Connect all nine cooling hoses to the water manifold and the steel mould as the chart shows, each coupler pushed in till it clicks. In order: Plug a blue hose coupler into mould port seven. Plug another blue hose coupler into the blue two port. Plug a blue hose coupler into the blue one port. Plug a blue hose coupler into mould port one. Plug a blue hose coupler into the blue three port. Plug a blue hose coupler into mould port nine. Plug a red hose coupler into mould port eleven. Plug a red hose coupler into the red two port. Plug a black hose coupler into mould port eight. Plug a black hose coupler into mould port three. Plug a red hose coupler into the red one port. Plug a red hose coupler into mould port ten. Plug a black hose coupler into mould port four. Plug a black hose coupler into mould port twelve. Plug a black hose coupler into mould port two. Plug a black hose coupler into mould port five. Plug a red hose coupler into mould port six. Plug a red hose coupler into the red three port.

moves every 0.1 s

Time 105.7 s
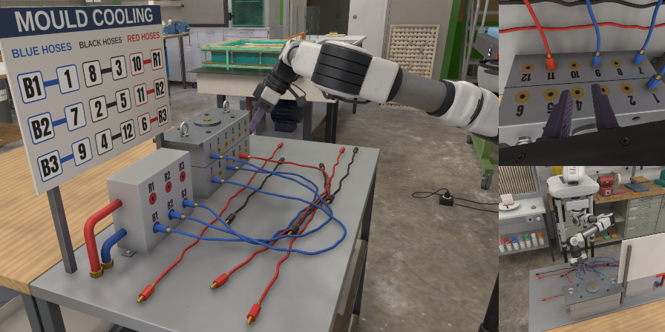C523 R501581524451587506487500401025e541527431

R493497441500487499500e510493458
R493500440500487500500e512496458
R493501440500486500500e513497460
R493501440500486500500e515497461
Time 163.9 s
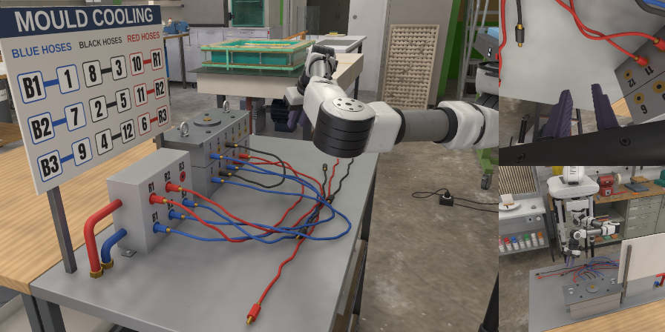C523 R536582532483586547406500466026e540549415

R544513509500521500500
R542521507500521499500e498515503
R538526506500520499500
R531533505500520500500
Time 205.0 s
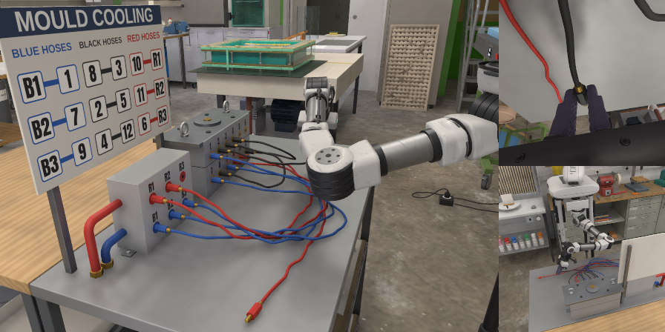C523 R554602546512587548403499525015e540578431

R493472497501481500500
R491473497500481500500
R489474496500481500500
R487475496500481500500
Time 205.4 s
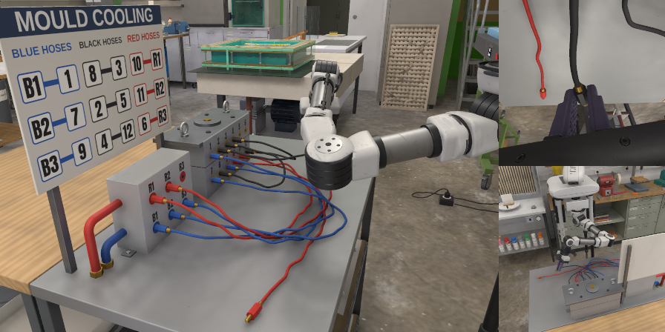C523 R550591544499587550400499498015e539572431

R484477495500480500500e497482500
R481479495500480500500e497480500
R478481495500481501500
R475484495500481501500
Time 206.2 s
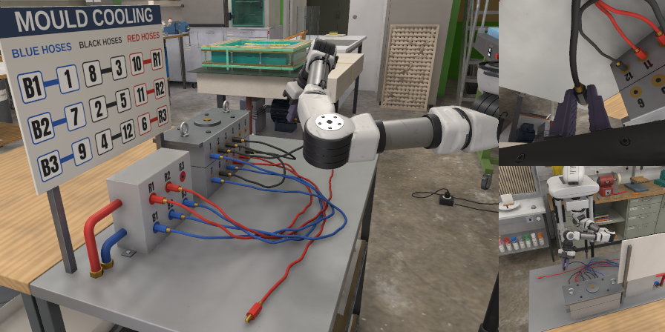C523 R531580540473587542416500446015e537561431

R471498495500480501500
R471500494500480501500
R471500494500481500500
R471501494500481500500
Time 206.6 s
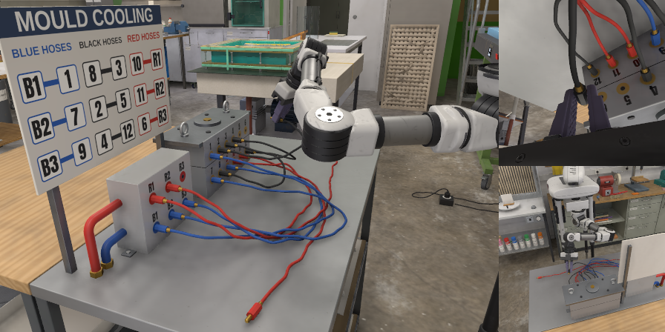C523 R519579538463587533434500425015e537558433

R471502495500481500500
R472504495500480501500e498493508
R472506495500481501500
R473512497500485501500
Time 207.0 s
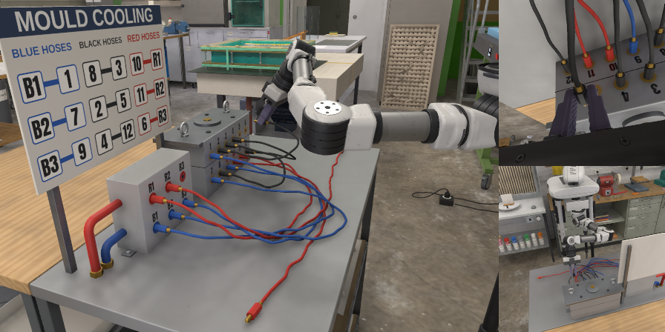C523 R508581537455586523454500411015e537555436

R475521499500490500500
R480526502500494500500
R486525503
R493517502
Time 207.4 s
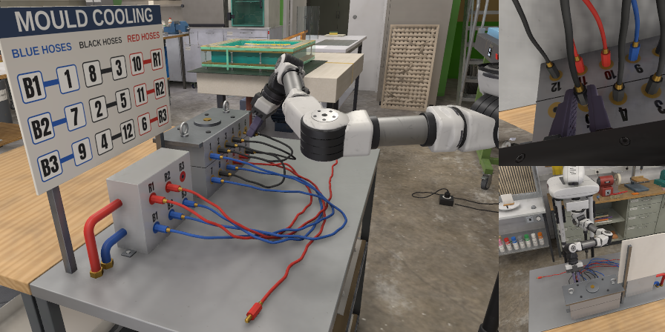C523 R500591537454587518463500407015e537560439

hold
hold
hold
hold
R498500501
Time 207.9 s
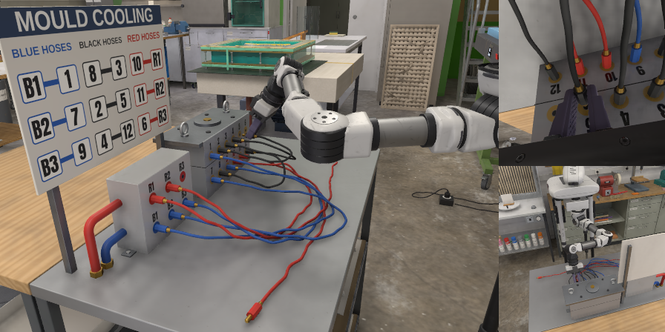C523 R499592537453586519463500407015e537561439

R497500502
R495500502
R495499502e500495501
R494499502
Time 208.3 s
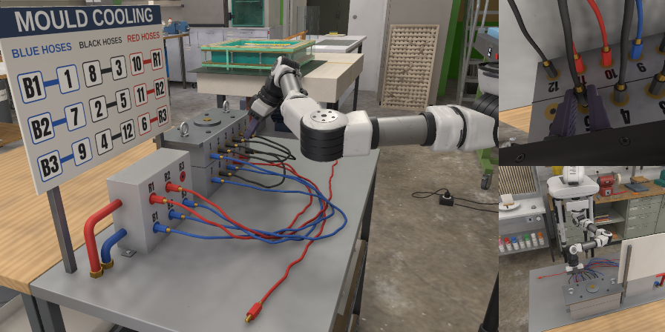C523 R497592538453587519463500407015e537561439

R495500503
R494501503
R494500503
R493500503
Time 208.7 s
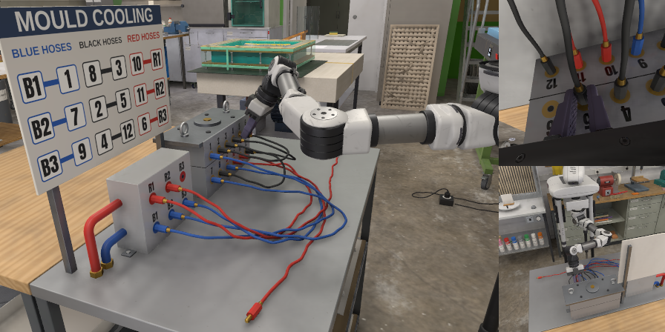C523 R495592539454587518463500407015e537560441

R493500503
R492500503
R491500504
R491500504
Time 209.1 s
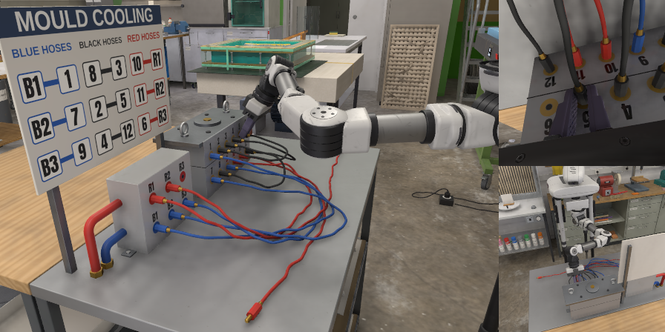C523 R494592539455587518463500407015e537560442

R490500504
R488500505
R488500505
R499501500500500500500
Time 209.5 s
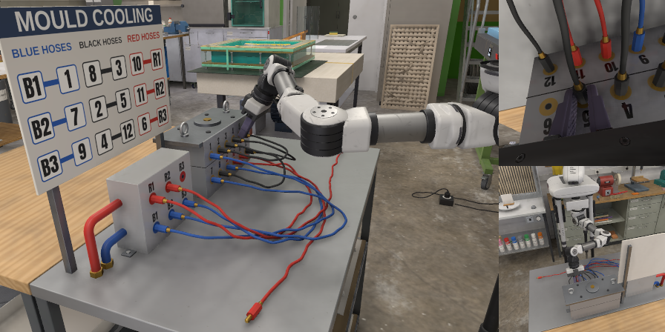C523 R493592540456588517462499407015e537560443

R499501501501500502500
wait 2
R498500501
hold
R500500500500500500500
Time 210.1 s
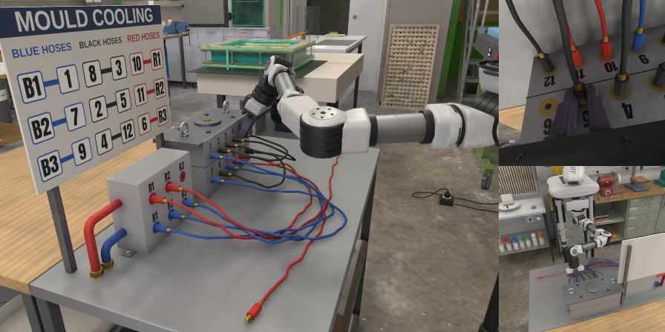C523 R493592540454587518463499407015e537560442

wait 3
R500500500500500500514
R500500500500500500511
hold
hold
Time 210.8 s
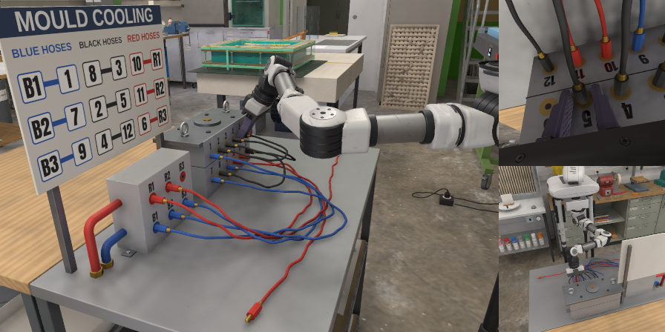C523 R493592540454587518463499407026e537560442

hold
R503494500
R507483499
R515475501500505500500
R523473504500512500500
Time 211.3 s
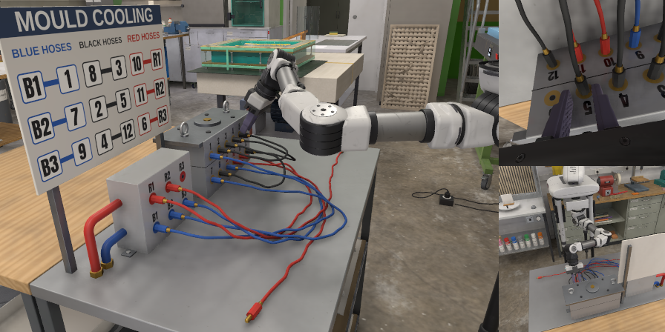C523 R495588539455587518462499407026e537558442

R531479508500517500500e499490493
R535486512500519500500
R538493514500520500500
R539497516500520499500
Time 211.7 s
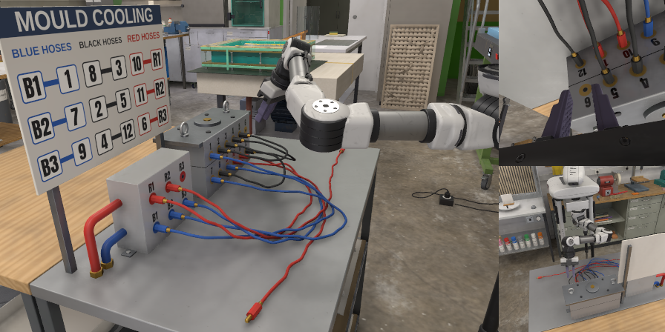C523 R510580544461587530439499421026e537556440

R539501516500520499500
R539502517500520499500
R539502516500519500500e500502503
R539501516500519500500e500501504
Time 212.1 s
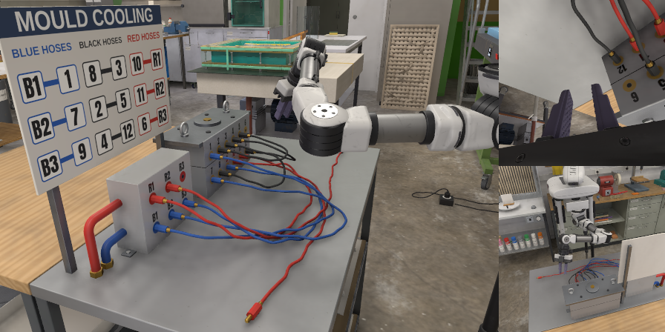C523 R524580549469587538421499438026e537558442

R539502516501520500500
R539504516500520499500
R539506516500519499500
R538507516500519499500
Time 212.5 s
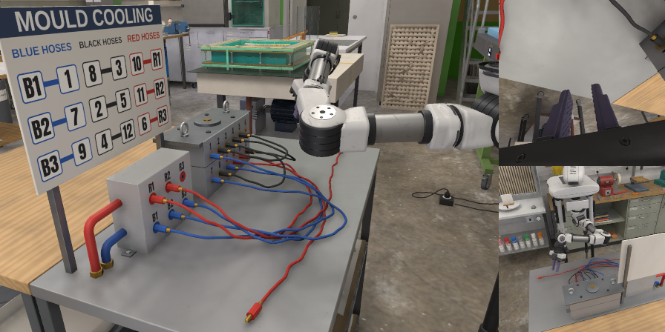C523 R542581556482587546406499465026e537560445

R538511516500520499500
R537513516500520500500
R536516516500520500500e502509512
R535518515500519499500
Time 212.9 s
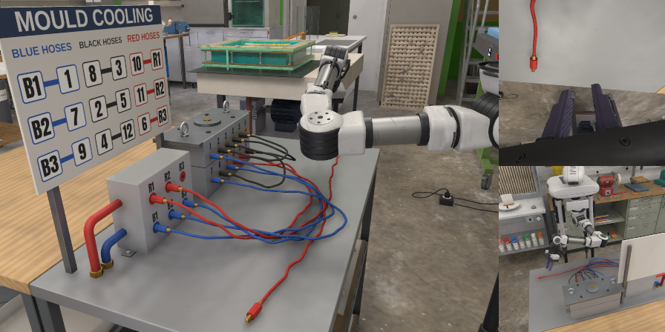C523 R556585562494587549401499489026e538564451

R533520515501519499500
R532523515501519499500
R530525515500520500500
R529526514500520500500
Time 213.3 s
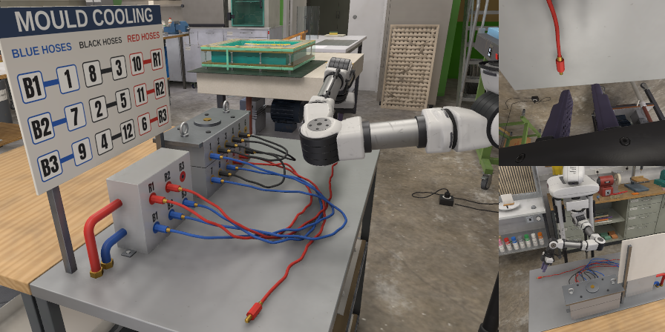C523 R569594568508587549401500516026e540570457

R525525512500518500500e505512513
R520523511500515499500e505510512
R514515507500511500500
R506507503
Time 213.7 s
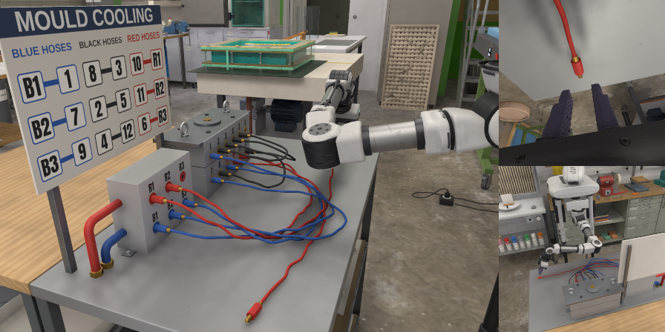C523 R579604573520587545409500540026e542574462

hold
R500500500
hold
hold
R501508501
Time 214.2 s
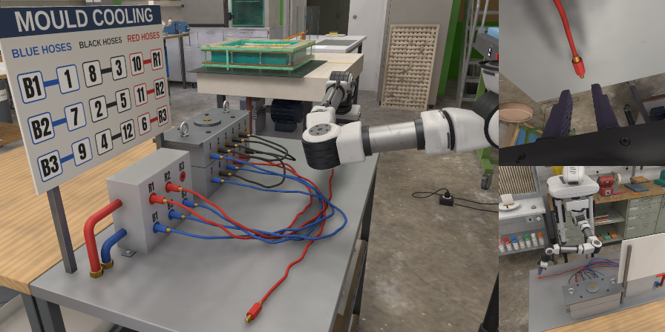C523 R580605573520587545409500541026e542575462

R501516503
R502522504
R502522503
R501519502
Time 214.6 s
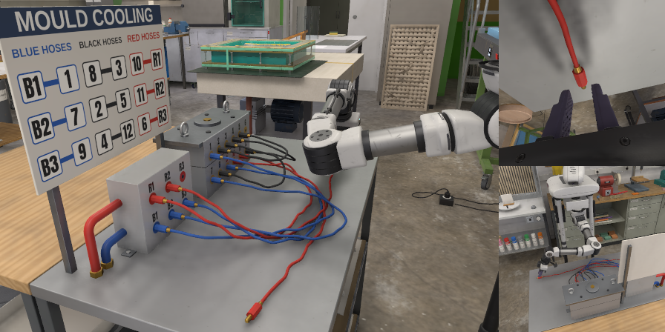C523 R580611574521587545409500541026e543579463

R500516501500501499500
R500513501
R500512500500500500500
R500507500e500501499
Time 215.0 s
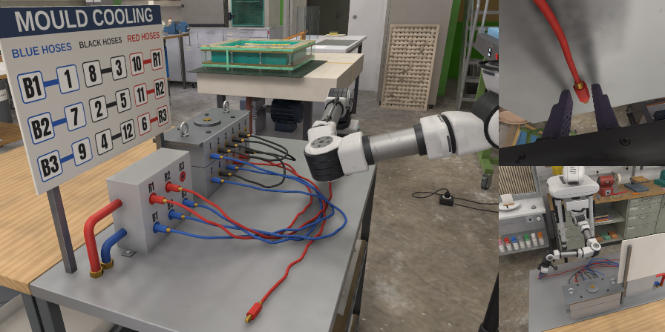C523 R580618575521587545409501542026e544582462

Re499498499
hold
R500501500500500500474
hold
hold
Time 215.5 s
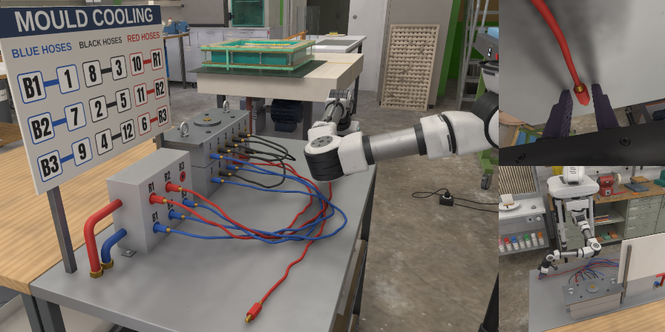C523 R580618575521586546409500542026e544582462

hold
hold
hold
hold
hold
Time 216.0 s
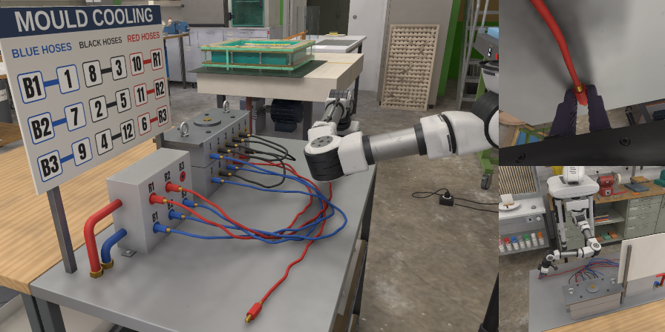C523 R580618575521586546409500542015e544582462

R500490500500498500500
R499478500500495500500
R498466499500490500500
R496462497500485500500e494478501
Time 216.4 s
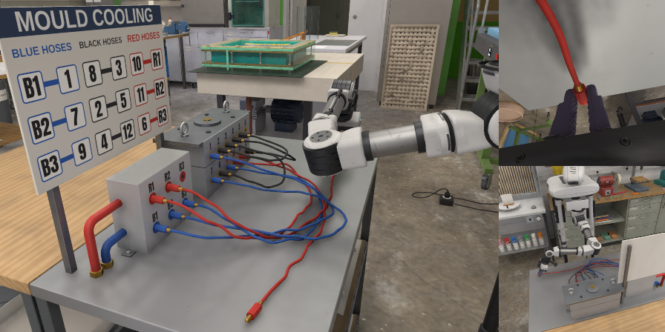C523 R580609574517587547405500533014e543579462

R494461495500481500500
R491461494500480500500
R487463493500480500500
R483465491500481500500
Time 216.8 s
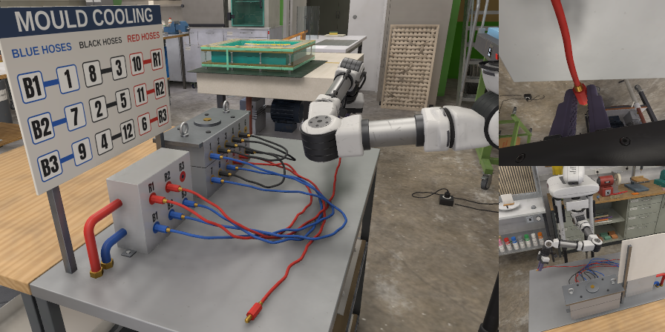C523 R576595572505587550400500509014e541570462

R477468490500481500500e495478493
R473472488500481500500
R468477487500480501500
R466482487500480501500
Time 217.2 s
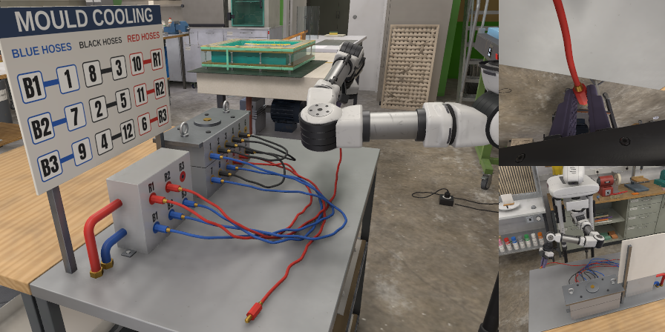C523 R566584567491586550402500482014e539562459

R463487486500481500500
R462492486499481500500
R461496486500481500500e498493488
R460498486500480500500e498493488
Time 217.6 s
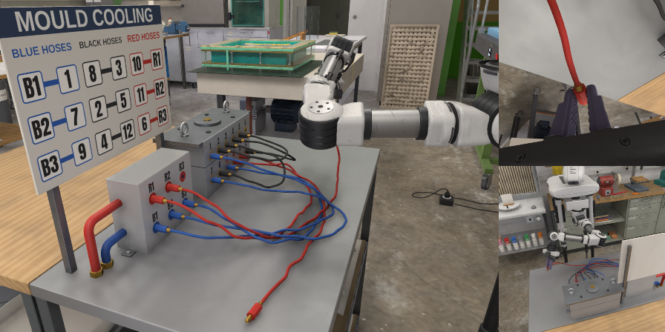C523 R549580561477587544412501453014e538559454

R460499485500480500500e498493488
R461500485499480501500
R461500485499481501500
R461500485500481501500
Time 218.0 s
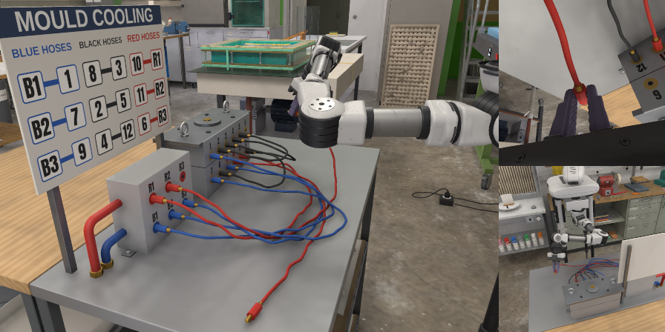C523 R532580555465587536428500431014e537557450

R461501485500481500500
R461501485500481500500
R462503486500481500500e499494498
R462506487500481501500
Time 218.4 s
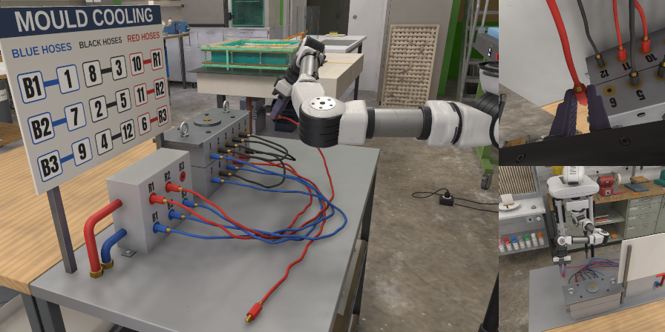C523 R517581550457587525449500414014e537556448

R464513490500484501500
R468521494500488500500
R477528499
R485527503500498500500
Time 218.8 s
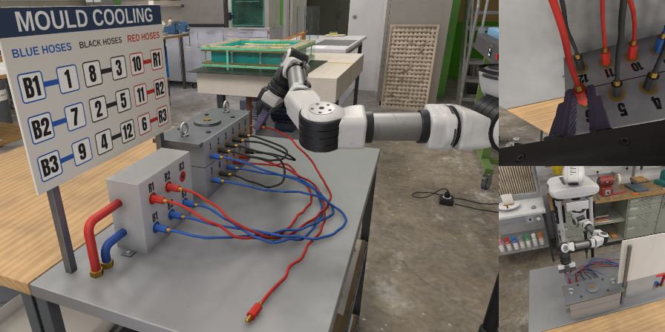C523 R505588548455587519462500407014e537559449

R493517503
R497506501
R500499500500500501500
hold
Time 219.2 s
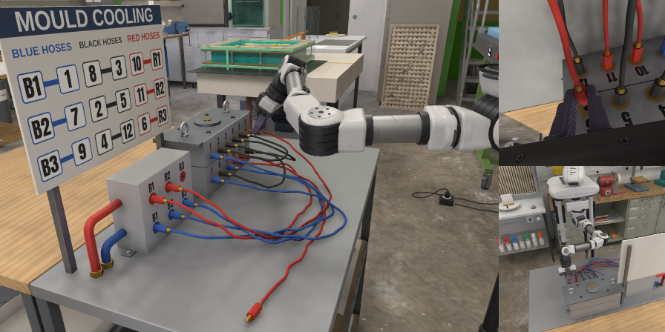C523 R503592549454587519462500407014e537561450

R500500500
hold
R499499500
R497498501
R495498502
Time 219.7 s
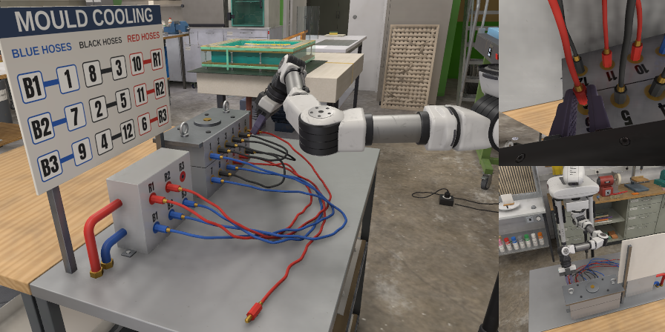C523 R503592549454587519462500407014e537561450

R494499502
R494500502
R495500502
R495500502
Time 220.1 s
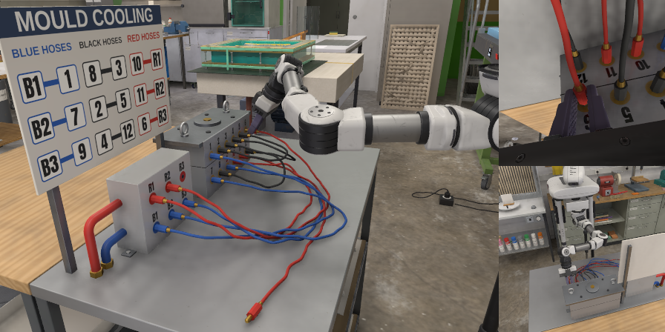C523 R501592550454587519462500407014e537561451

R494500502
R493500503
R493500503
R492500503
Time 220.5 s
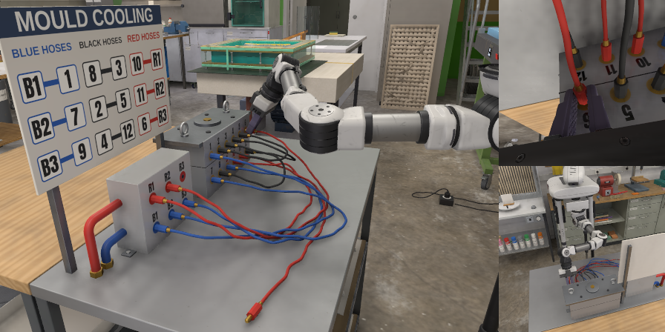C523 R499592550454587518462500407014e538561452

R491500504
R490500504
R490500504
R488500505
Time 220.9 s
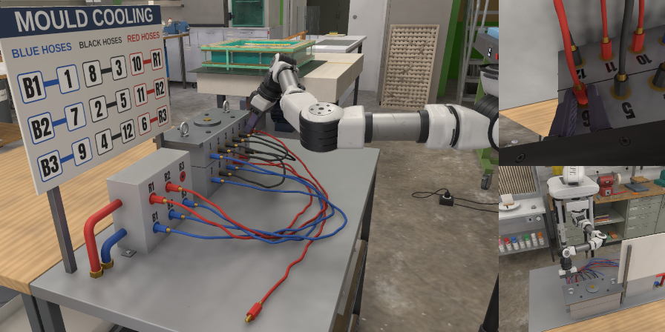C523 R498592551456588518462499407015e538561453

R488500505
R499501501501500501500
hold
hold
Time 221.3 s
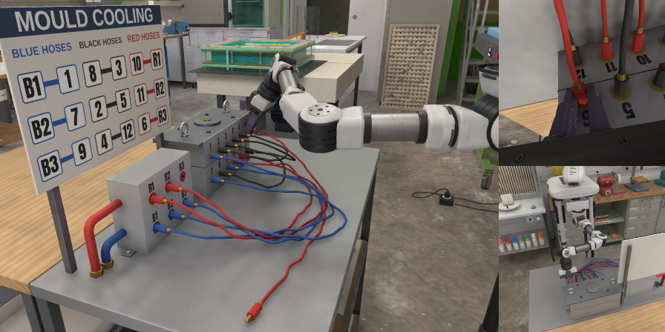C523 R498592551455588518462500407015e538561453

hold
hold
hold
R500501500500500500500
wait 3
R500501500500500500514
R500501500500500500511
hold
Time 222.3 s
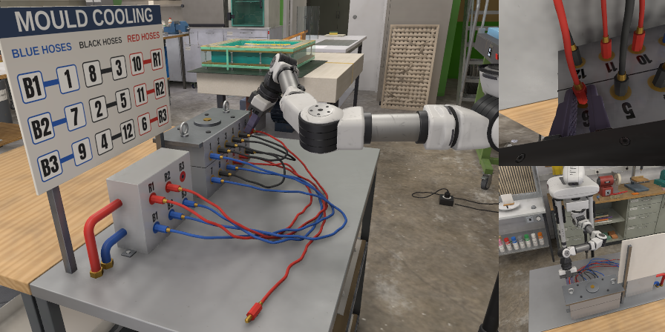C523 R498592551455588518463500407014e538561453

hold
hold
hold
R501496499
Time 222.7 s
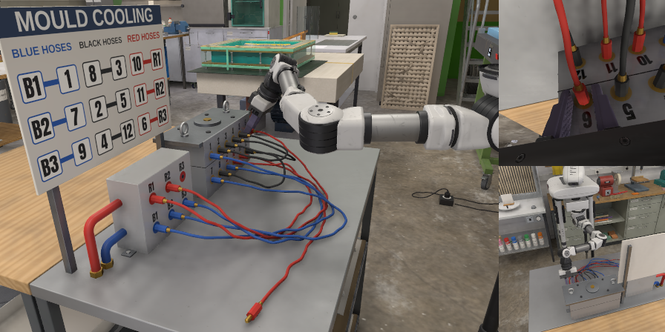C523 R498592551455588518462500407025e538561453

R504485496
R507474488500498500500
R509469473500493500500
R508473458500489499500e497488471
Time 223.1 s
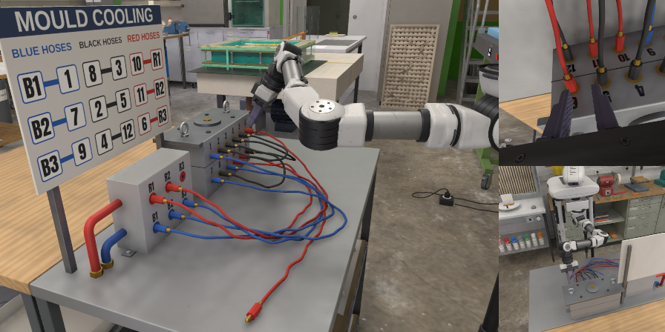C523 R501582543454588515468500405025e537558450

R505484447500487500500
R501494441500486500500e500490454
R500500439500486500500
R500500439500486500500
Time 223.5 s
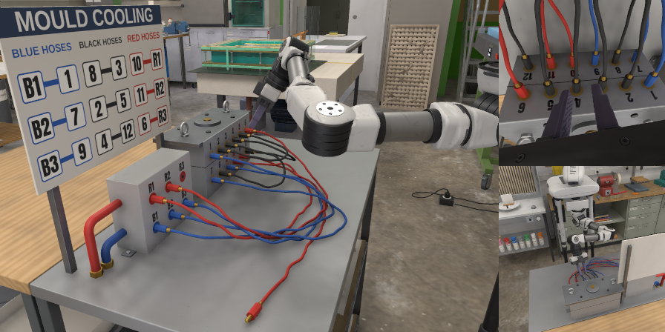C523 R501579523452587508484500401025e537555432

R501502439500486499500
R499501439499486500500
R500501439499486500500
R500501439500486500500
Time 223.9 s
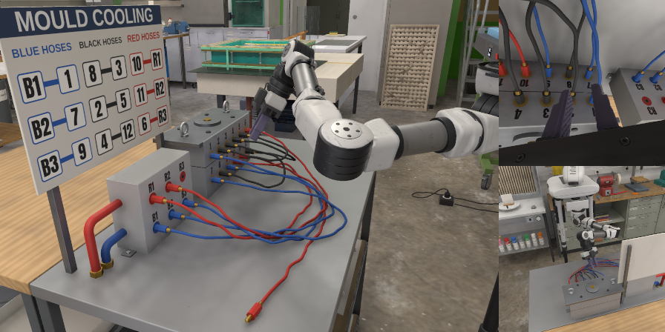C523 R501580498451587498503500400025e541559415

R500500439500485500500
R500501439499486500500
R501500439499486500500
R501501439500486500500
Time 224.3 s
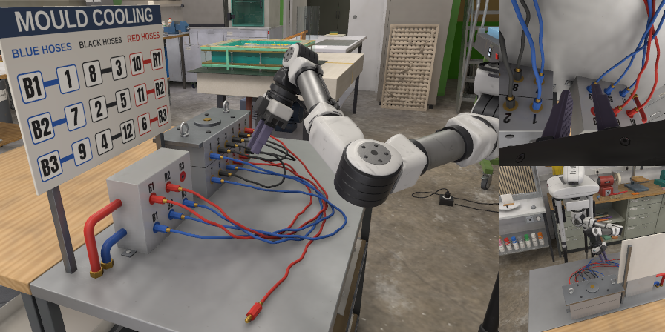C523 R501580470452587488525500403025e548564398

R501501439500486500500
R501501440500486500500
R501500440499486499500
R501500440499486500500
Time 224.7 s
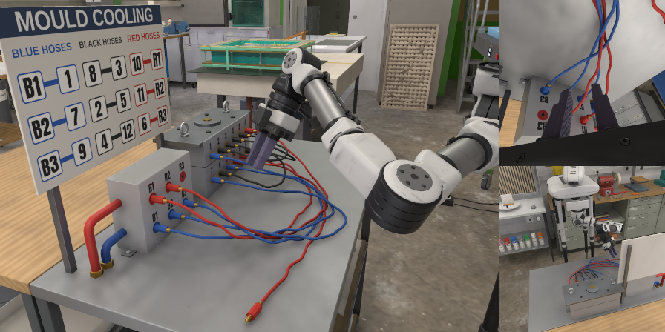C523 R501580449455587480541500409025e558567384

R501500439499486500500
R502502440500486500500
R501504440500486500500
R501509441499486500500
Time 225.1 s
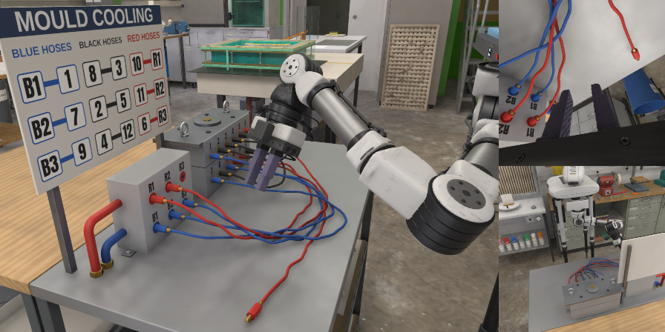C523 R502581421460587470560500420025e570568372

R501514442499486500500
R500519444499486500500e540460468
R500524446500487500500
R501528446500486500500
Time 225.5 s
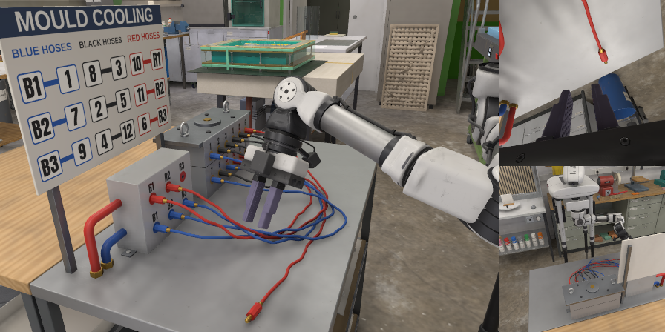C523 R502590399467587463574500433025e584560361

R499536453501487500500
R498536457499487500500
R499531466499489500500
R499523477499492501500
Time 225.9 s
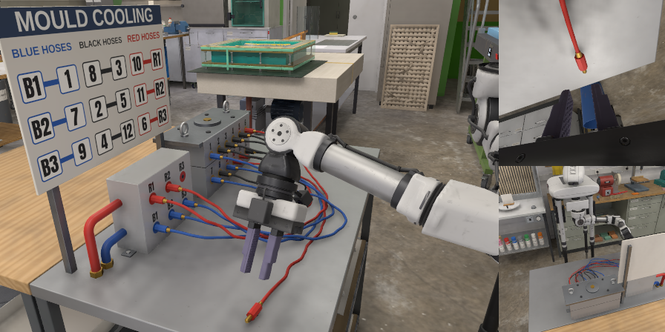C523 R501602384473587458584499445025e590568359

R500513488
R500504496
R500500500500500500500
hold
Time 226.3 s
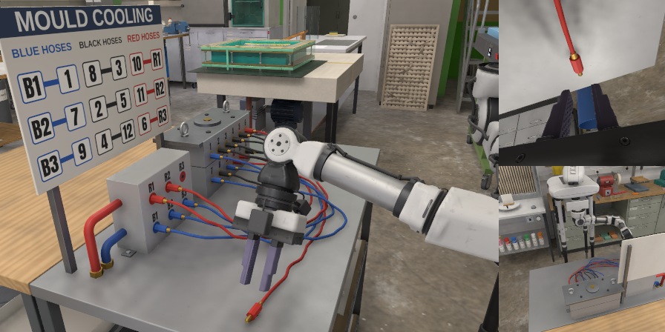C523 R501605381474586457586500448025e592570359

hold
hold
Re502440493
hold
Re501453498
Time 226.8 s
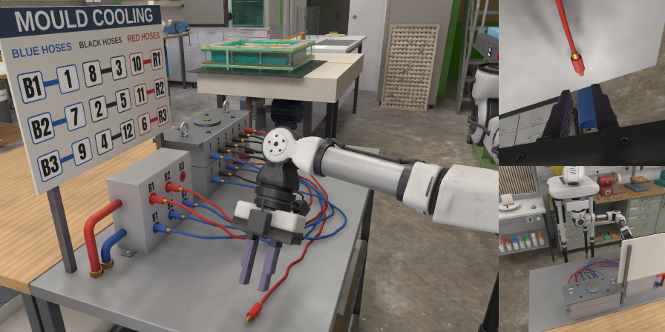C523 R500605381474586456586499448025e592556357

hold
hold
hold
R500507500
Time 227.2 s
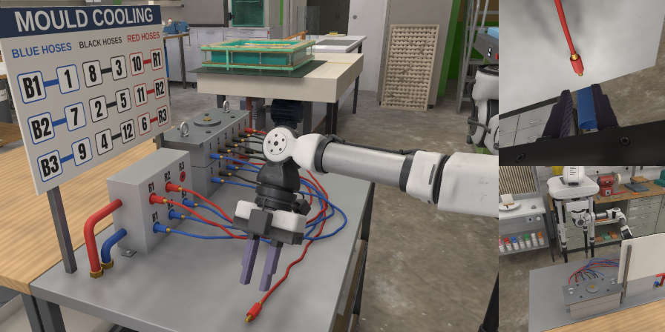C523 R501605381474586457586500448025e592552358

R499516500
R499522500
R499522500501500500500
R500519500e500507500
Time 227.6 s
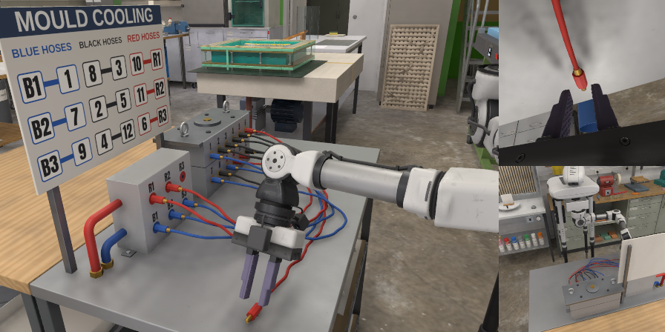C523 R500613381474587457586500448025e592557358

R500516500
R500513500
R500511501
R500507500
